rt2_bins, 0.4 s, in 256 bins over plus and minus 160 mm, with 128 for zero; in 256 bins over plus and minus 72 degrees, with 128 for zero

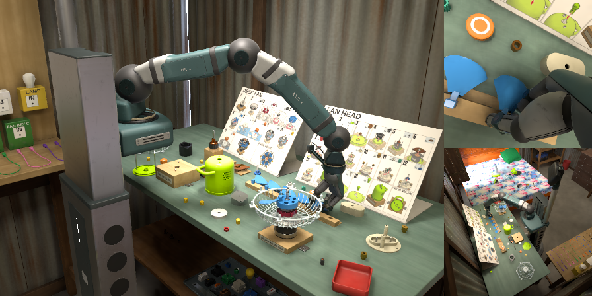R 436 -424 21, -57 20 -80, 76 -26 -60, 0, tips 42 34 123, 20 44 117, 5 40 64. Base. Camera -470 -1103 615, 58 74 -33, 79 -62 0

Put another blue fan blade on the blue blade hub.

0 127 128 131 128 128 128 255 128 128 128 128 128 128 128 128 128 128 128 128
